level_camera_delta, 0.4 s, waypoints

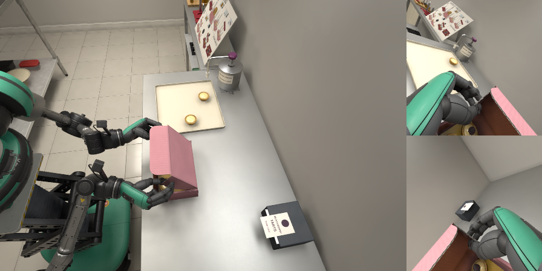R -89 602 239, 81 26 53, 55 -1 -83, 0, tips 14 42 123, 24 56 124, 7 56 127, -10 43 56, -22 42 51. L -124 602 419, 94 25 -22, -23 0 -97, 0, tips 16 -41 123, 25 -56 126, 5 -55 125, -10 -43 56, -22 -42 51. Base. Camera 740, 2 82 57, 100 -3 0

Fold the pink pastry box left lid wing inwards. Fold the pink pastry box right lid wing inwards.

R484539496503498498500t500515494i499493498m499487493r500499500l501498502 L486539498499502497500t500484493i497512496m500505497r500500500l501501501 B500500500
